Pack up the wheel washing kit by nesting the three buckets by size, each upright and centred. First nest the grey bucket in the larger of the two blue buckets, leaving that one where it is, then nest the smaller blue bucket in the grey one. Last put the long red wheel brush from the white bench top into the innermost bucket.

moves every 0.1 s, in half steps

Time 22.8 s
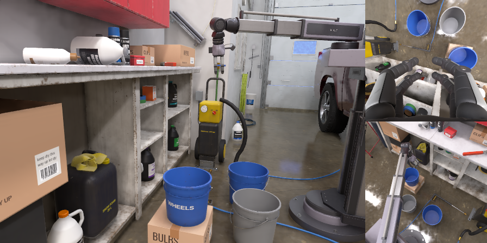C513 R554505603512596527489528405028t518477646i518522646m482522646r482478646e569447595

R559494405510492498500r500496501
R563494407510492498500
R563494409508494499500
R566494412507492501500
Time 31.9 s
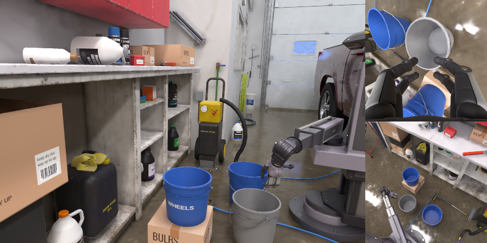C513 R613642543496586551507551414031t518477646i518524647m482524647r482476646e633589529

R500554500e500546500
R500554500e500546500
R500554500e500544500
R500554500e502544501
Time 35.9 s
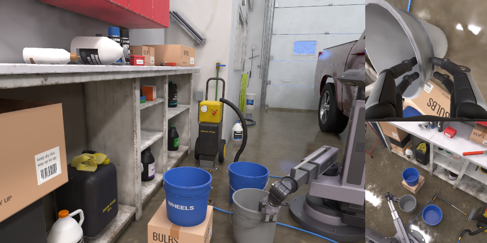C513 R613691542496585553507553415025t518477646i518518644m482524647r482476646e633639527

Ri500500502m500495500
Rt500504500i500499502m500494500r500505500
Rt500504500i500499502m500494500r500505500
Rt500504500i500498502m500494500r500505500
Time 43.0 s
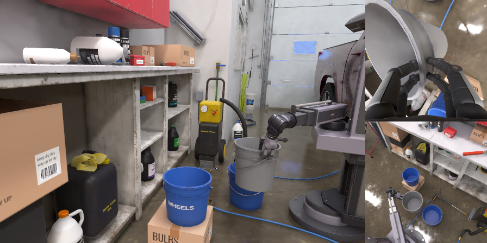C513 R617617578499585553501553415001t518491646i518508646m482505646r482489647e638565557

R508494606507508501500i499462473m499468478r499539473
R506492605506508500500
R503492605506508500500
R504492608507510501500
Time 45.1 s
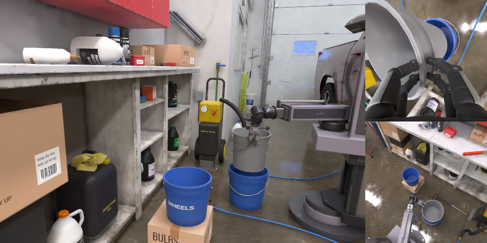C513 R620619646510585552483553417001t518491646i518508646m482504646r482489647e639566618

R498528499i499462473m499468479r499539473e497532497
R498538499i499462473m499468479r499539473e497540497
R501548498i499462473m499468479r499539473e499546502
R501556498i499462473m499468479r499539473e499546504
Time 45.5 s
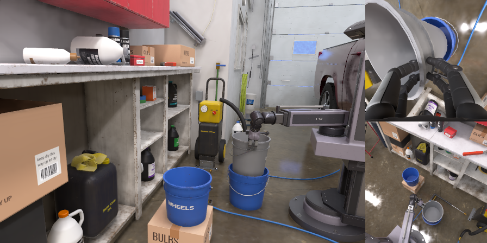C513 R620628646509586551483552416001t518491646i518508646m482504646r482489647e639574619

R500554500507500498500i499462473m499468479r499539473e500546503
R498552499i499462473m499468479r499539473e497546500
R498550499i499462473m498468479r499539473e498544496
R501548498i499462473m498468479r499539473e501546496
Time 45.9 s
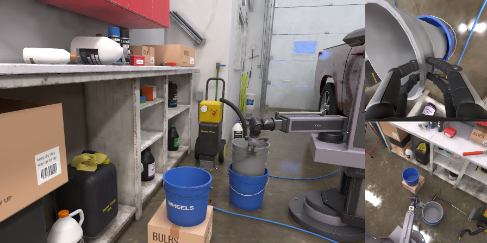C513 R620638646510586550483551415001t518491646i518508646m482504646r482490647e639584619

R501548498i499462473m498468479r499539473e501546496
R501552498i499462473m498468479r499539473e500546497
R500552500i499462473m498469479r499539473e500546497
R498550499i499462473m498469479r499539473e500546497
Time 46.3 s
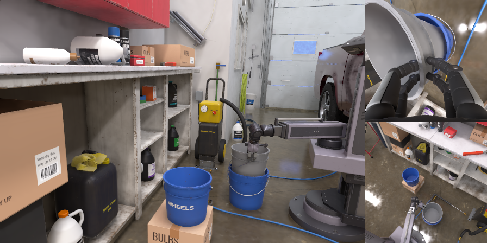C513 R620648646510586550483551415001t518491646i518508646m482505646r482489647e639594619

R498548499i499462473m498469479r499539473e498546496
R500550500i499462473m498469479r499539473e500546497
R501552498i499462473m498469479r499539472e501546498
R501550498i499462473m498469479r499539472e500546497
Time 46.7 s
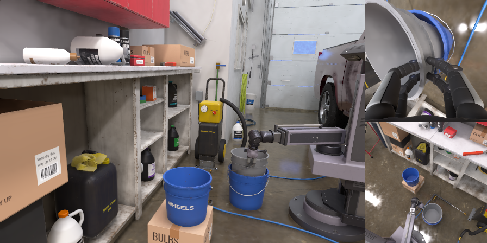C513 R620659646510586550483551415001t518491646i518508646m482505646r482490647e639604619

R500548497i499462473m498469479r499539472e498546496
R500550500i498462473m498469479r498539472e500544497
R500548500i498462473m498469479r498539472e500544497
R500546500i498461472m498469479r498539472e498544496
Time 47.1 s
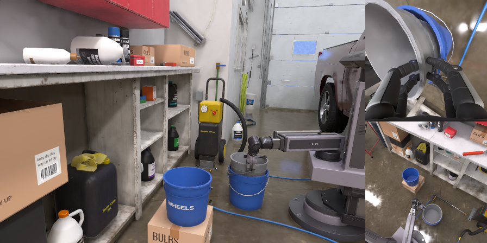C513 R620669646509586550483551416001t518491646i518508646m482505646r482489647e639615619

R500538497i498462472m498469479r498539472e496544492
R501528498i498462473m498469480r498539473e496536492
R500514500i498462472m498469479r498539472e500520497
Ri498462472m498469479r498539472e500504500
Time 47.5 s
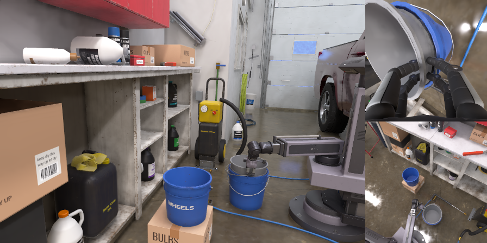C513 R620675646510585552484553417001t518491646i518508646m482505646r482490647e639622618

Ri498462472m498469479r498539472
Ri498461472m498469479r498539472
Ri498462473m498469480r498539473
Ri498462473m498469480r498539473
R501496498i498462472m498469479r498539472
R501502498i498461472m498469480r498539472
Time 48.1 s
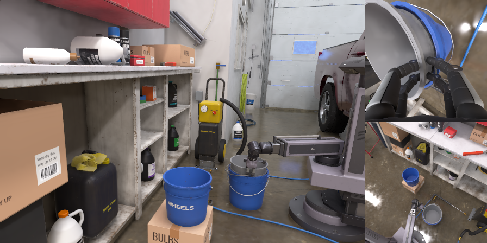C513 R620675646510585552484553417001t518491646i518508646m482505646r482490647e639622618

R500510500i498461472m498469480r498539472
R500510500i498461472m498469480r498539472
Ri498462472m498470480r498539472
Ri498462473m498469480r498539472
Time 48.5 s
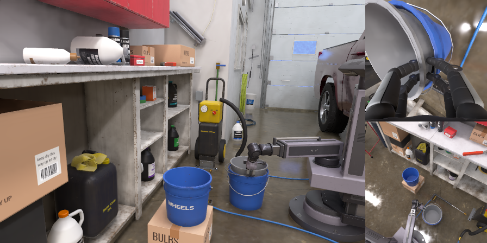C513 R620677646510585552484553417001t518491646i518508646m482504646r482489647e639625618

Ri498462473m498469480r498539472
Ri498462473m498469480r498539472
Ri498462473m498469480r498539472
R500498500500500500500t501516492i499475486m499480490r499526486
Rt500503499i500495498m500496499r500505498
Rt500499500i500501500m500501500r500499500
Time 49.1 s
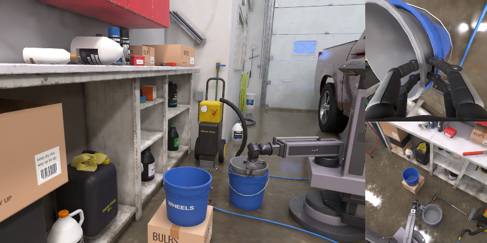C513 R620677646510586551483551416002t518490646i518508647m482505646r482489647e639625619

Rt500498500i500502500m500502500r500499500
Rt500498500i500502500m500502500r500498500
Rt500498500i500503500m500502500r500498500
Rt500493500i500508500m500511500r500493499
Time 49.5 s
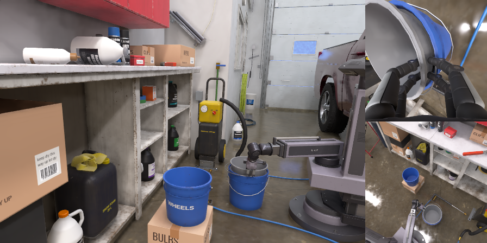C513 R620677646510585552484553417007t518488646i518511647m482508646r482487647e639625618

Rt500490500i500511500m500514500r500491499
Rt500493500r500493500
Rt500496500r500496500
Ri500505500
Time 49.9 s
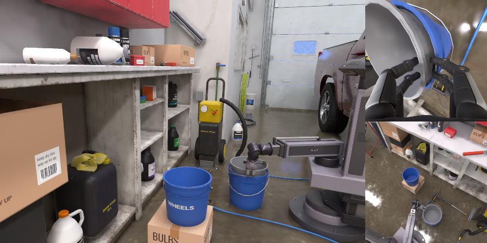C513 R620677646510585552484553417023t518479646i518518646m482520646r482479647e639625618

Ri500505501
Ri500505501
Ri500505501
Ri500506501
Ri500506502m500502501
Ri500507502
R500498500
R500492500i500507502e500490500
R500480500i500507502e500480500
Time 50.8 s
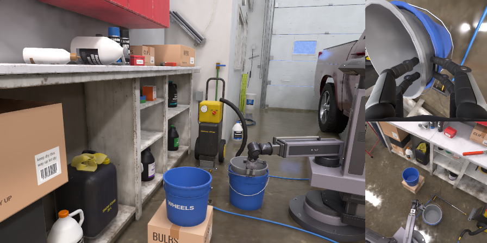C513 R620676646510585552484553417029t518478646i518524647m482522647r482478647e639624618

R500466500e500466500
R500456500i500498500m500499500e500458500
R500446500i500496499e500454497
R500442500e500454494
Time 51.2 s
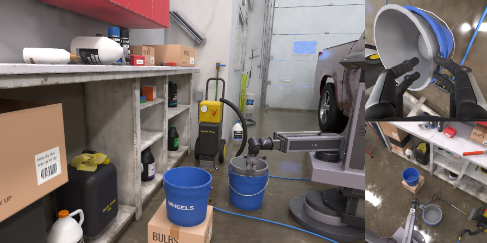C513 R620666646510584553484554417029t518478646i518524647m482522647r482478647e639616618

R500442500i500497499e498454496
R500444500e500454497
R500446500e500456500
R500448500e500454500
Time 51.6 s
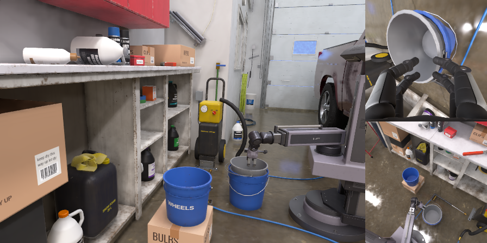C513 R620656646510584553484554418027t518478646i518522646m482521647r482478647e639606618

R499446502e500456500
R499446502e500456500
R500446500e498456499
R500446500e501456498
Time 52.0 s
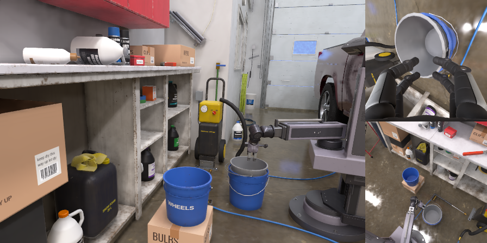C513 R620646646510584553484554418027t518478646i518522646m482521647r482478647e639596618

R500446500e500454500
R500448500e500456500
R500448500e500456500
R500450500e500456500
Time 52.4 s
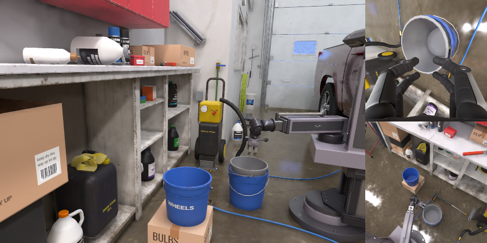C513 R620636647510584553484554418027t518478646i518522646m482521647r482478647e639586618

R500456500e502456504
R500468500e502464504
R500482500e500480503
hold
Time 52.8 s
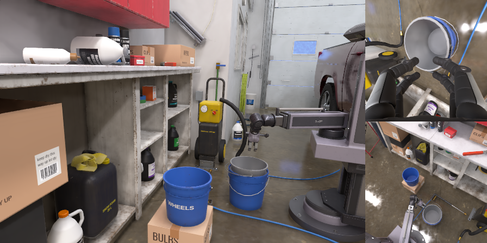C513 R620630646510585552484553417027t518478646i518522646m482521647r482478647e639578618

hold
hold
R486502491498492499500t500498500i500502500m500503499r500498500
R471504481496484499500
R453506469494474498500i500502500m500502500r500498500
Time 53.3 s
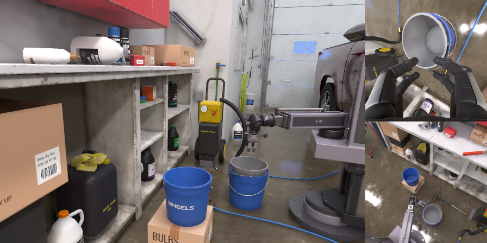C513 R616631644506586551490551415030t518477646i518523646m482523646r482477647e637578617

R437508457491466498500
R424508444491460498500
R416508435491454498500
R415508431491452498500
